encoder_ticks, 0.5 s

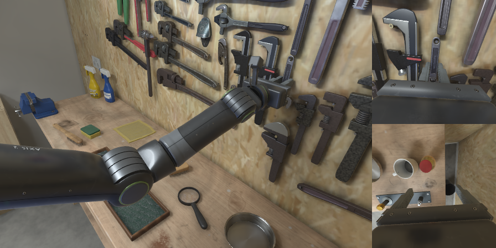R joints 48 11 69 13 -115 8, 642 -235 218, 0 0 -100, 0 -100 0, 110. L joints 56 7 57 -21 -21 -151, 883 187 452, 100 1 5, 1 -100 -1, 19. Torso joints 915. Camera 271 -99 669, 57 65 -50, 76 -65 1
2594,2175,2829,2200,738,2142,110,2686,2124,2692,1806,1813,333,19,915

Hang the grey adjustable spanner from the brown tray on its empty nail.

2596,2175,2822,2200,741,2141,110,2696,2124,2660,1781,1834,360,0,915
